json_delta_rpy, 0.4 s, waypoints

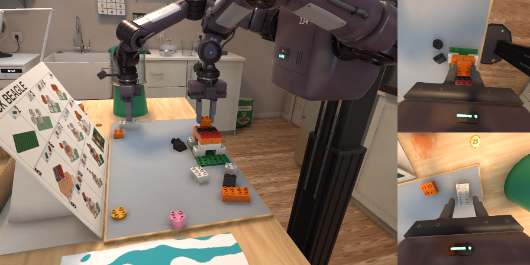R 593 -252 54, 0 0 -100, -14 -99 0, 44. L 368 -59 103, 0 0 -100, -100 1 0, 30. Base. Camera 615 698 410, -26 -87 -41, -96 27 5

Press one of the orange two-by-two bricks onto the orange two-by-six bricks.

{"right": {"position": {"x": -0.2, "y": 1.8, "z": 0.7}, "rotation": {"roll": -0.1, "pitch": 0.1, "yaw": 0.0}}, "left": {"position": {"x": 1.0, "y": 1.7, "z": -0.4}, "grip": 0.00}, "base": {"forward": 0.1, "left": -0.1, "turn_left": 0.0}}
